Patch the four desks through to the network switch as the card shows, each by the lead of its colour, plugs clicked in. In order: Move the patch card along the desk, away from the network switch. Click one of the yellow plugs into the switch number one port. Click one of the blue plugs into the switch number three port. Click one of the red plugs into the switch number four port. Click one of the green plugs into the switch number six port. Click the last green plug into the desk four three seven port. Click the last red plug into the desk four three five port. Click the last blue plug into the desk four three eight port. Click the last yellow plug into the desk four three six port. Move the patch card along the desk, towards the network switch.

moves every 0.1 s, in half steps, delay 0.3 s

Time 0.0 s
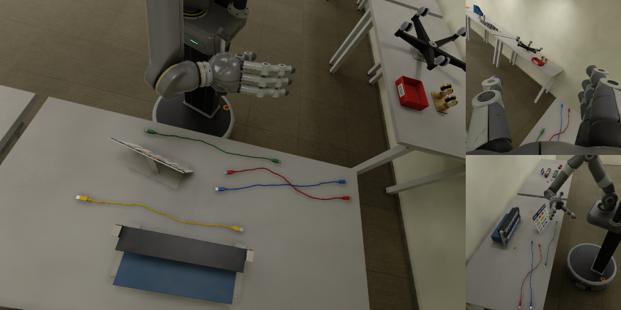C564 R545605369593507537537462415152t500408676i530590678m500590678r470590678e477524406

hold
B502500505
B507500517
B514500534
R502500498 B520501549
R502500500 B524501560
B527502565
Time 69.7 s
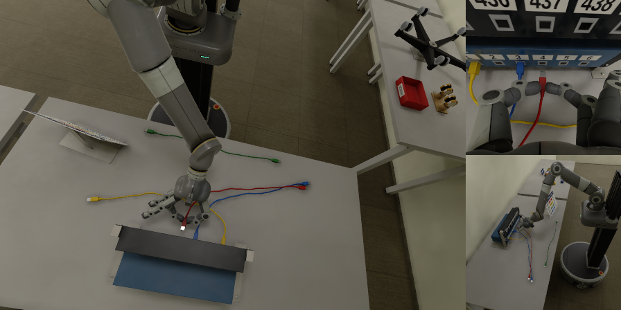C564 R494688271484570430402499522006t500483658i530622659m500513660r470625657e462559355

hold
R498498496500498500500
R496498492
R495498490
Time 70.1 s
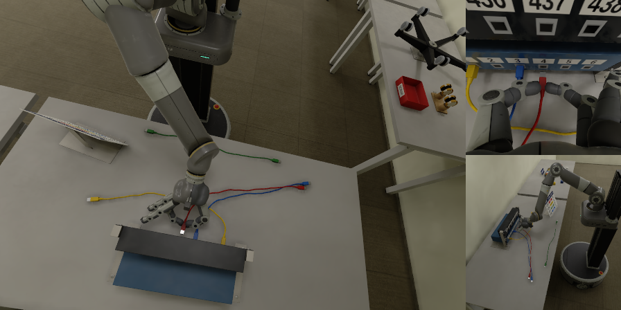C564 R494689268485570430402500520006t500483658i530622659m500513660r470625657e461560354

R500500492
R500500492
R497500490
R497498490
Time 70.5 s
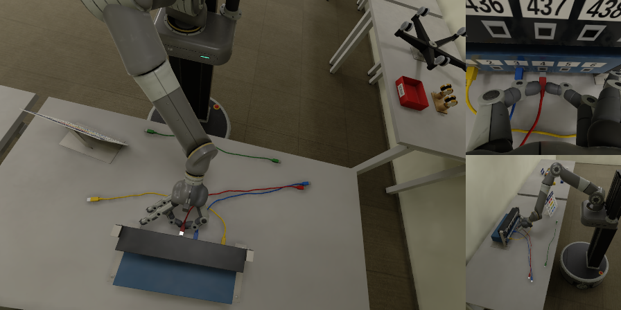C564 R493689267486570430402500519006t500483658i530622659m500513660r470625657e461560354

R498500492
R498500492
R497498490
R497498490
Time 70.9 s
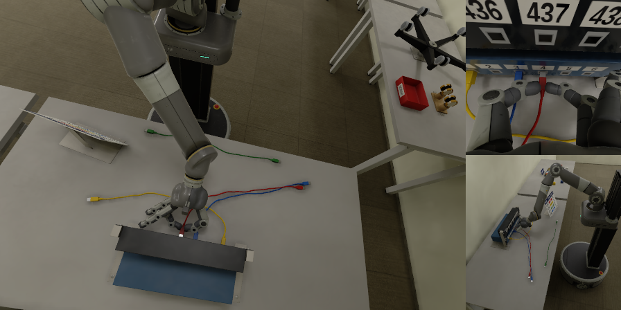C564 R493689265486570430402500519006t500483658i530622659m500513660r470625657e461561354

hold
hold
hold
R500500498t500513492m500480487
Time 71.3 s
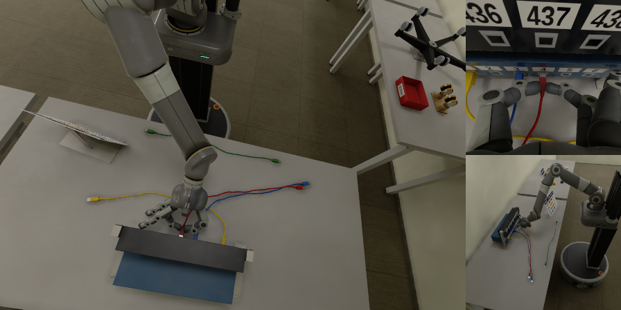C564 R493689264486570430402500519006t500483658i530622659m500513660r470625657e461561354

R500500502t500504498i500502499m500492497
Rt500499500i500501500m500501500
R500500504t500498500m500502500
R501500510t500496500m500504500
R503500516t500496500i500499501m500504500
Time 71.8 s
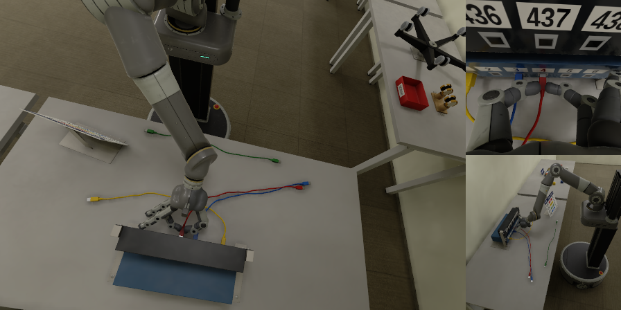C564 R493689264486570430402500519006t500483658i530622659m500513660r470625657e461561354

R503504518m500503500
R503508516500502500500t500499500i500501499e494508498
R503512510t500501500i500502498
R502512508
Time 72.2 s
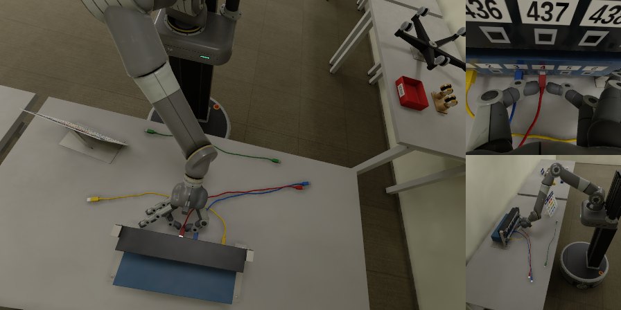C564 R493689266486570430402500519012t500480658i530622659m500516660r470625657e461561354

R502508504i500503497
hold
Ri500504496r500499500
hold
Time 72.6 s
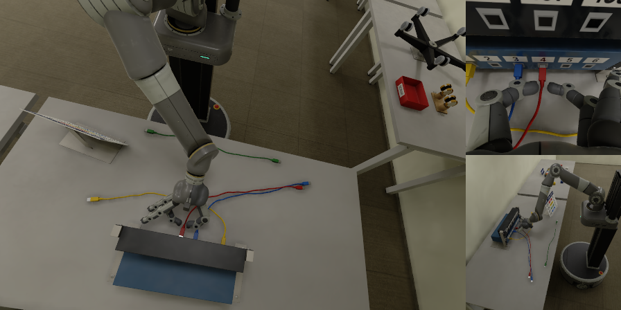C564 R494691268485570430402500520014t500480658i530622660m500517660r470625657e460562354

Rt500505500i500503497m500495500
hold
Rt500505500m500495500
Rt500505500m500495500
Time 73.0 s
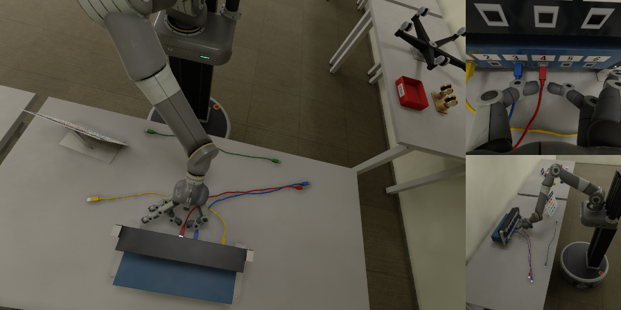C564 R494691268486570430402500520014t500480658i530622660m500517660r470622659e460563353

Rm500495500
Rt500504500m500495500
Rt500505499m500500499
R498498496t500503497m500494496
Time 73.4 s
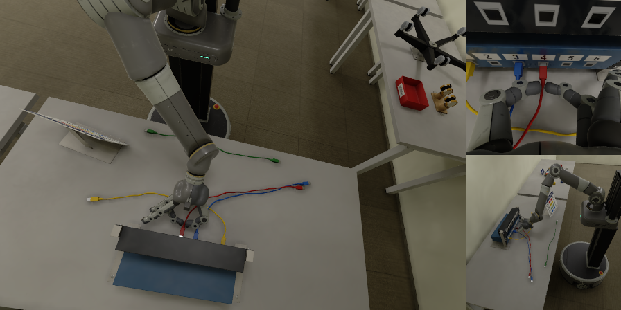C564 R494692269486570430402500520003t500485658i530621661m500512660r470619662e460563353

R497500490t500504497i500502498m500493496r500504497
R497500486i500501499r500503498
R497498484i500500499m500491497r500501499
R495498482i500500499m500490496r500499501
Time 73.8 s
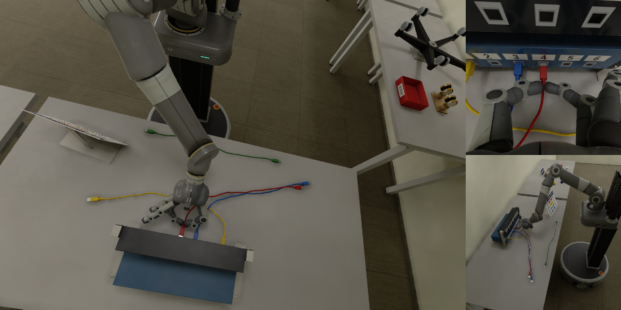C564 R494692269486570430402500520001t500487659i530621661m500512661r470619662e460563353

R493500482t500505497i500501499r500499501
R493500478i500502498m500489495
R492498474t500506497i500503498m500488495r500499501
R490500473
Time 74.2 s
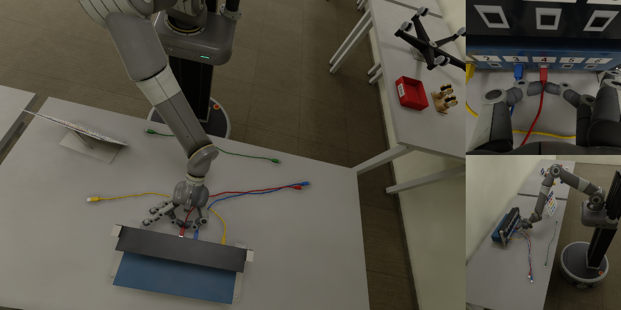C564 R494692268486570430402500520002t500487658i530616664m500511661r470619662e461563353

R490500471t500507497i500503498m500487493r500498501
R490500471
Rt500508497m500485493r500499501
Ri500499500m500484493r500495504
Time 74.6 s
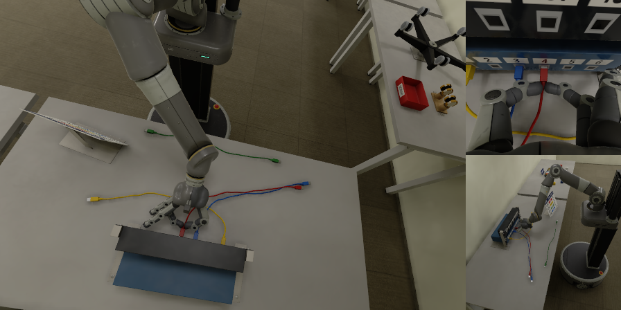C564 R494692267486570430402500520002t500487657i530615665m500512660r470619662e461563353

hold
Rt500509497i500498502m500482492r500498501
Ri500493504m500482491r500499500
Rt500509496i500493505m500481490r500499500
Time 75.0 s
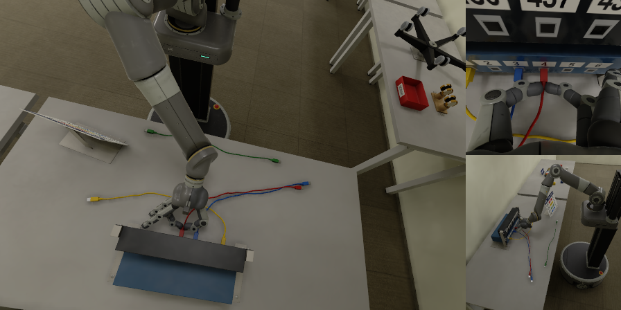C564 R494691266486570430402500520002t500487656i530617664m500512660r470617664e461563353

Rt500510496i500495503m500480490r500495503
Ri500495503m500479489r500493504
R493504484
R496504492t500511495i500496502m500478488r500495503
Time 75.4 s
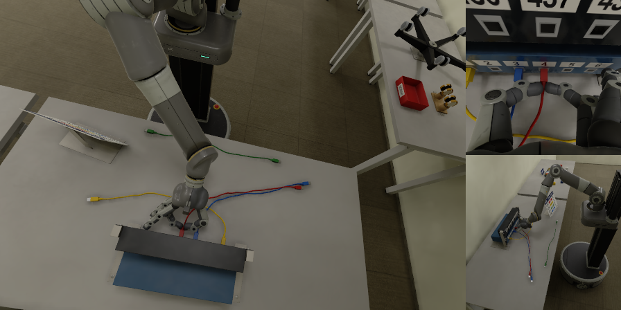C564 R494691266486570430402500520002t500487656i530610668m500512660r470612667e461563353

R496504498
R498504504t500512494i500497502m500477487r500497502
R498504504
Rt500513492i500497502m500477484r500497501
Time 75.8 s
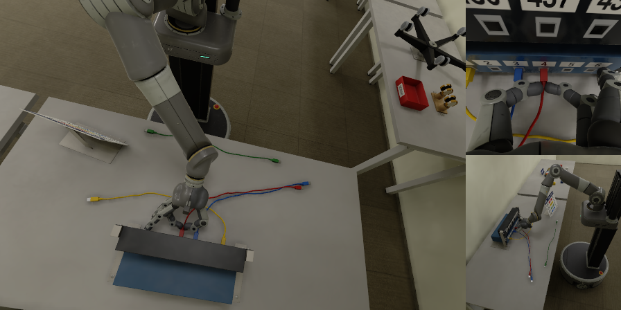C564 R494691266486569429402500520002t500487657i530606671m500512661r470606670e461563353

hold
Rt500515491i500497501m500475483r500497501
Ri500497501m500475482r500498501
Rt500511492i500502499m500480485r500503499
R500504504t500501497i500513492m500494493r500514492
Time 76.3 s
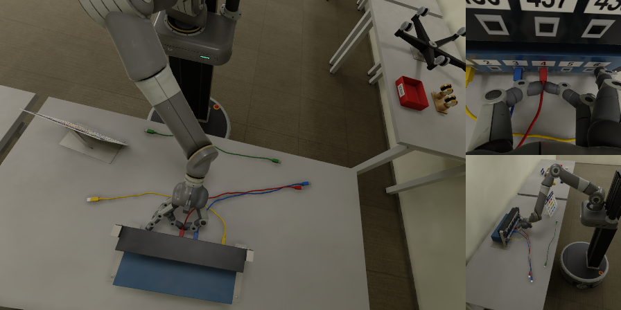C564 R493691266485569429402500520001t500487658i530602673m500511662r470601673e461562353

Rt500491501i500520488m500507498r500517489
R500502506t500489502i500519487m500511499r500519486
Rt500489501i500513489m500514501r500514490
R500496500t500491500m500508501
R500490504500502500500t500493499i500505496m500503500
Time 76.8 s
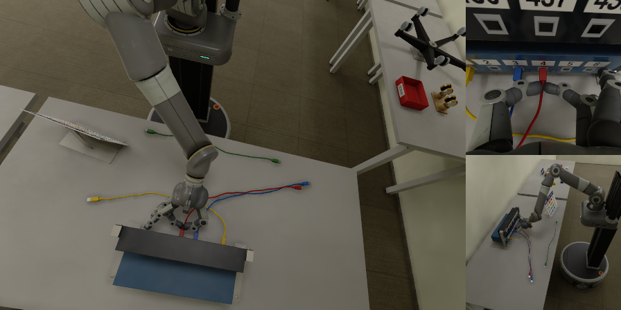C564 R493691266485569429402500520002t500485657i530611667m500510659r470611667e461562353

R501482512t500494500i500503497
R498478526500510500500t500499500m500499500
R490478539500520500500t500502501i500505496
R485484549500526500500i500505496
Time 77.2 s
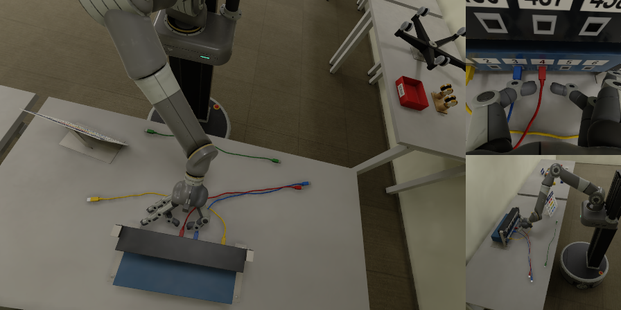C564 R493691267485570430402500520023t500476658i530620661m500522660r470625657e461561354

R479494555500532502500t500503500e522486503
R477500557500536502500i500503497
R477506557500538502500t500501500
R475510558500538502500
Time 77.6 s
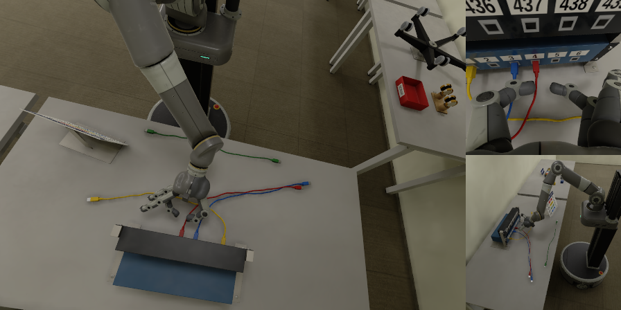C564 R492686274479569431405501530025t500474658i530620661m500522660r470625657e464556356

R475512558502540502500
R475512558502540502500e528506492
R475510558500538502500
R474510562500538500500
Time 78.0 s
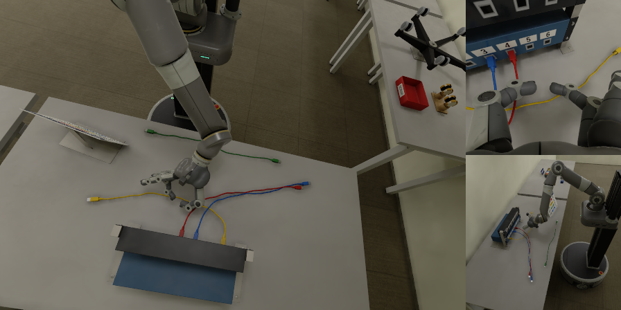C564 R486687288459569441418500557023t500476658i530624657m500522660r470625657e470554356

R474506564502538500500
R474502570502540502500e518496501
R475498578502540502500e516492503
R473494588502538502500e512486507
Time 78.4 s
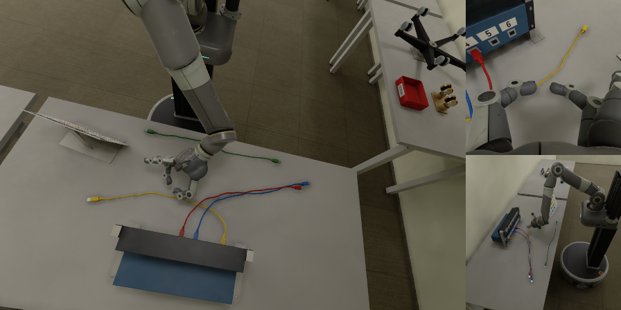C564 R480689300445569453435500576023t500476658i530624657m500522660r470625657e475555355

R470490594502538502500e509482512
R468494596502538502500e505484510
R468498596502538500500e498488508
R468502594502540500500e494492506
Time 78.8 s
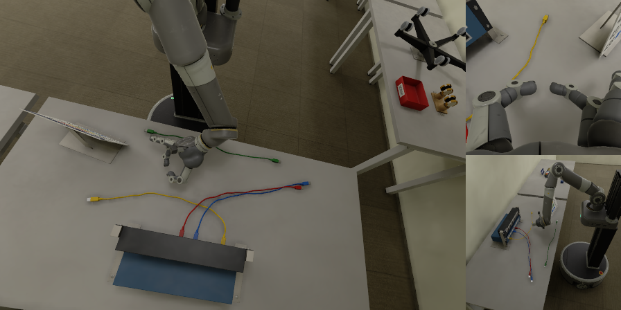C564 R474689316434570471459500591023t500476658i530624657m500522660r470625657e478552356

R465504592502538502500e492496504
R467504584502534502500e488496503
R472504574502532500500e486496503
R479504559502526500500e486498501
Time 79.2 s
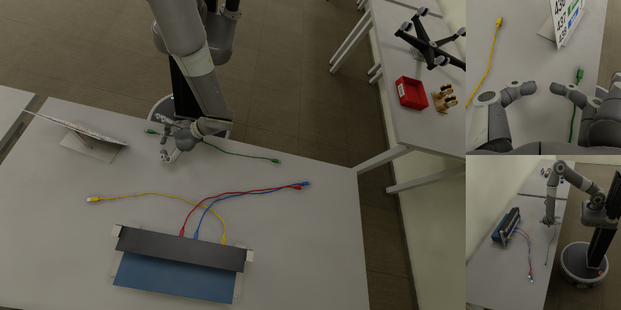C564 R466688340429570493490499599023t500476658i530624657m500522660r470625657e478549359

R485504543502520500500
R490502527500512500500
hold
hold
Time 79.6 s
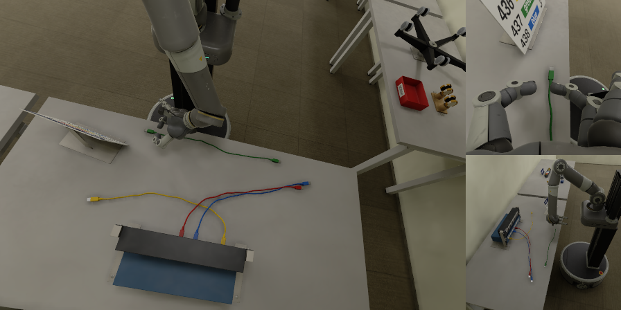C564 R460688356429570509511499599023t500476658i530624657m500522660r470625657e476548359

hold
R490512505506500500500
R479524509510500499500
R475534510510500497500
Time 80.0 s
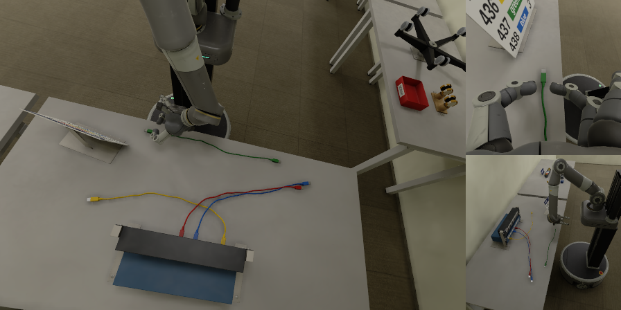C564 R459689360429570514518499598023t500476658i530624657m500522660r470625657e475548360

R477536509508500498500
R478534507506500498500e479532485
R486532505504500498500e481528487
R492526502e491524488
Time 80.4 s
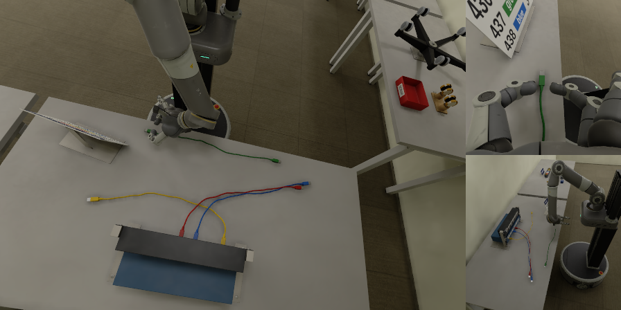C564 R455693362430569518518493598023t500476658i530624657m500522660r470625657e472552357

R496516502e498516492
R498508502
R498502500500500500500
hold
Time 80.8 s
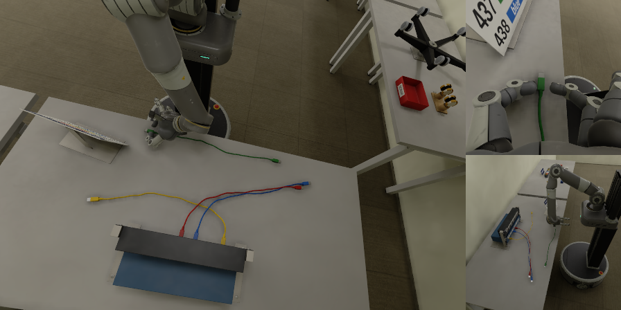C564 R452700363431569520518489598023t500476658i530624657m500522660r470625657e469559354

hold
Rt500504500m500496500
Rt500505500m500495500
Rm500495500
Rt500504500m500495500
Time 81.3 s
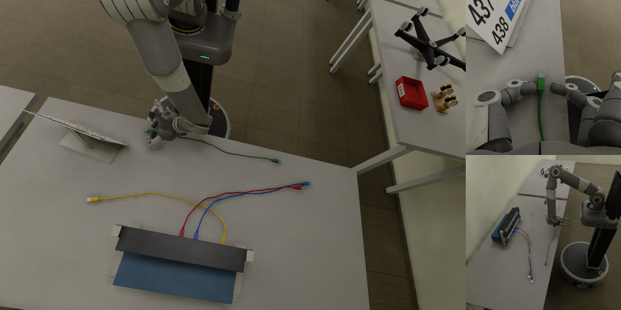C564 R451701363431569520518489598023t500476658i530624657m500522660r470625657e469560353

Rt500503500m500495500
Rt500503500m500495500
Rt500501500m500499500
Rt500504497i500497502m500493496r500497502
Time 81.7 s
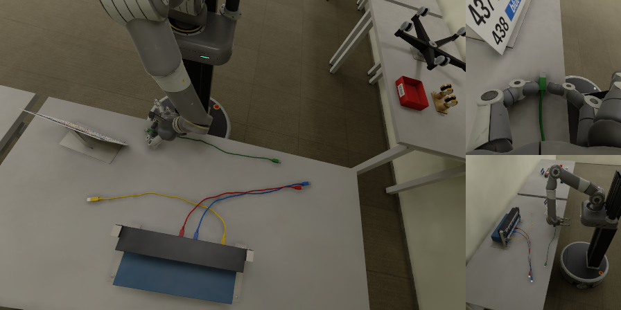C564 R451701363431569520518489598014t500480658i530624657m500517660r470625657e469560353

Rt500509494i500493506m500484490r500494505
Rt500514491i500492506m500478485r500493506
Ri500492506r500492506
Rt500512493i500492506m500481489r500492506
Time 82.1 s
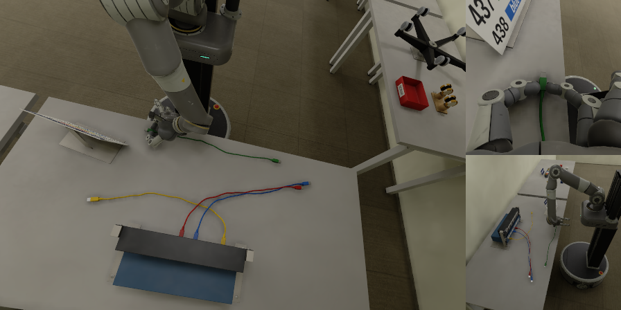C564 R451701363431569520518489598008t500482658i530623658m500513660r470623658e469560353

Rt500508496i500492505m500486493r500492506
Rt500507496i500492505m500488494r500492505
Ri500492505r500492505
Ri500492505r500492505
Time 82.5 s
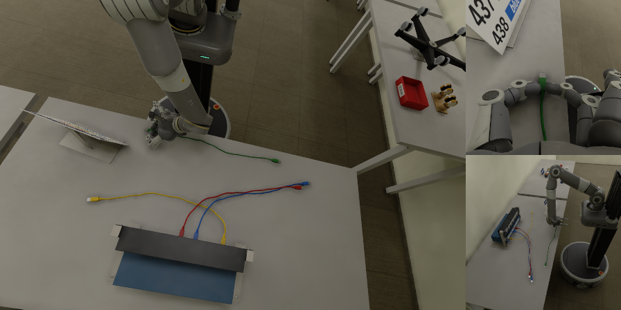C564 R451701363431569520518489598007t500483658i530613666m500513660r470614665e469560353

R500500500i500492504r500492505
Ri500492504r500492505
Ri500493504r500494503
hold
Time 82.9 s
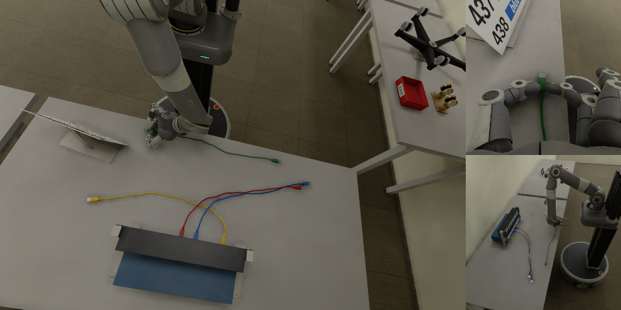C564 R451701363431569520518489598007t500483658i530603672m500513660r470605672e469560353

hold
Ri500498501r500498500
hold
Rr500498501
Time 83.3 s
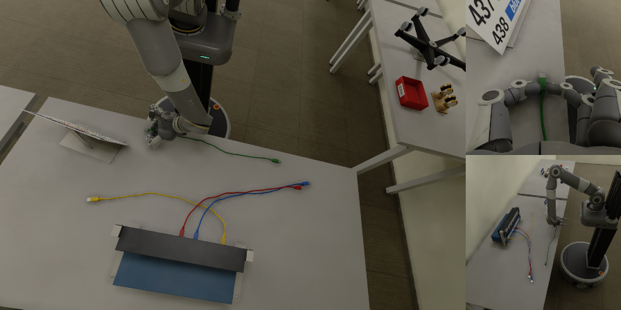C564 R451701363431569520518489598007t500483658i530596676m500513660r470597675e469560353

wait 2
Rt500504498m500494497
Rt500499500m500499500r500500499
Rt500498500m500501500
Rt500497500m500503500
Rt500496500m500504500r500501500
Rt500493500i500509496m500508500r500509496
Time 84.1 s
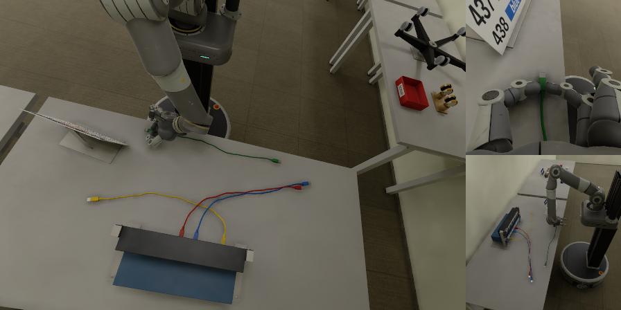C564 R451701363431569520518489598007t500483658i530595676m500513660r470595676e469560353

Rt500496500i500517491r500518490
Ri500519489r500520488
Ri500515490r500519487
Ri500512491r500513490
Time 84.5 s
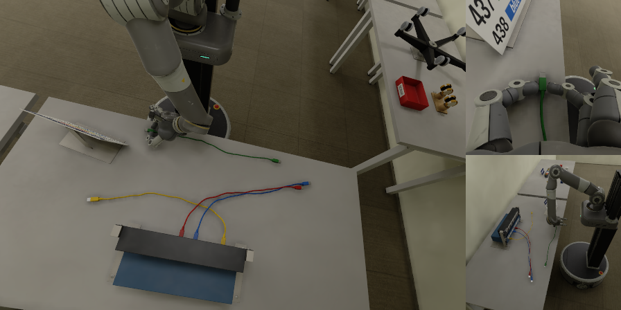C564 R451701363431569520518489598016t500478658i530596676m500517660r470597675e469560353

Ri500510491r500508493
Ri500508493r500505496
hold
hold
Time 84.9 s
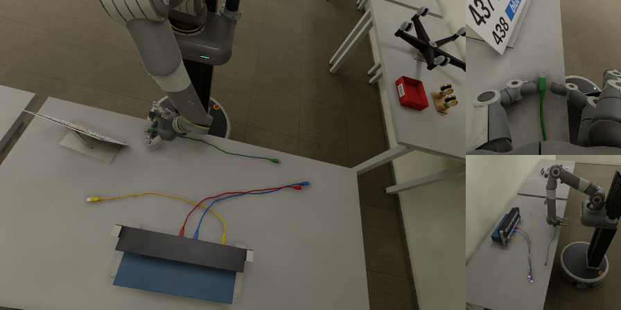C564 R451701363431569520518489598023t500476658i530617664m500522660r470619661e469560353

Rt500505500m500495500
R498500500
Rm500495500
Rt500504500m500495500
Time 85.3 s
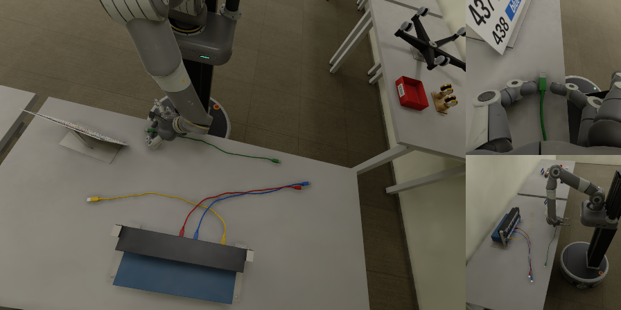C564 R451701363431569520518489598023t500476658i530624657m500522660r470625657e469560353

Rm500495500
Rt500503500m500495500
Rt500504500m500498500
Rt500503497i500497502m500493496r500497503
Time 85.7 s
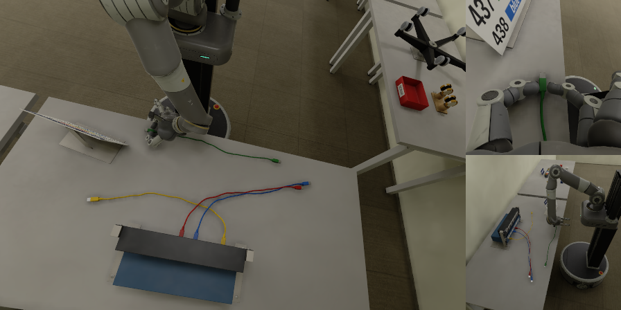C564 R451701363431569520518489598011t500481658i530624657m500516660r470625657e469560353

Rt500506495i500493506m500487492r500493506
Rt500508494i500492506m500484490r500493506
Ri500492506r500492506
Rt500508496i500492506m500488494r500492506
Ri500492505r500492506
